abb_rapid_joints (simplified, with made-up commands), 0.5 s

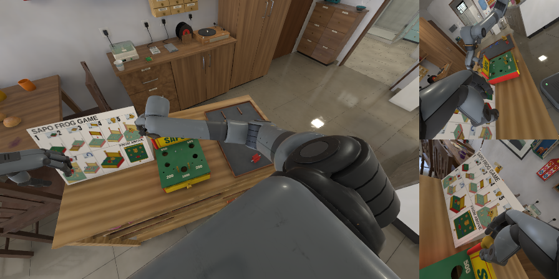R joints 37 33 -49 99 30 -64 34, 612 -42 1055, 1 0 -100, 90 44 1, 34, tips 16 20 123, 26 71 125, 6 71 125, -13 40 61. L joints 31 75 -27 110 109 -71 -48, 514 255 1158, -2 0 -100, -17 98 0, 35, tips 17 -21 123, 26 -72 125, 6 -73 124, -15 -73 121. Torso joints 851. Base. Head -33 54. Camera 110 -41 1596, 49 -32 -81, -55 -84 0
T_ROB_R: MoveAbsJ [37.2,33.0,-49.1,98.8,29.7,-64.2,34.2], v10, fine, tool0;
T_ROB_R: g_MoveTo 34.0;
T_ROB_R: Set_thumb [16.5,20.5,123.5];
T_ROB_R: Set_index [25.7,70.8,124.8];
T_ROB_R: Set_middle [5.6,71.2,124.7];
T_ROB_R: Set_ring [-13.2,40.4,61.5];
T_ROB_L: MoveAbsJ [30.6,75.3,-26.5,109.5,108.7,-71.3,-48.1], v10, fine, tool0;
T_ROB_L: g_MoveTo 34.8;
T_ROB_L: Set_thumb [17.3,-21.3,123.1];
T_ROB_L: Set_index [25.8,-72.5,124.8];
T_ROB_L: Set_middle [5.6,-72.7,124.3];
T_ROB_L: Set_ring [-14.9,-72.6,121.0];
Set_torso [851.4];
Set_base [0.0,0.0,0.0];
Set_head [-33.2,54.2];

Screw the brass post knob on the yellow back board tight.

T_ROB_R: MoveAbsJ [51.7,35.1,-48.9,80.1,86.1,-65.7,-45.8], v150, fine, tool0;
T_ROB_R: g_MoveTo 33.4;
T_ROB_R: Set_thumb [16.4,21.6,123.4];
T_ROB_R: Set_index [25.4,70.9,125.1];
T_ROB_R: Set_middle [5.6,71.8,124.7];
T_ROB_R: Set_ring [-13.1,40.1,66.5];
T_ROB_L: MoveAbsJ [30.6,75.3,-26.5,109.4,108.7,-71.4,-48.3], v10, fine, tool0;
T_ROB_L: Set_thumb [17.4,-21.1,123.1];
T_ROB_L: Set_index [25.9,-72.0,124.8];
T_ROB_L: Set_middle [5.6,-73.0,124.3];
T_ROB_L: Set_ring [-14.9,-72.3,121.2];
Set_base [-0.1,0.0,0.0];
Set_head [-33.1,54.1];
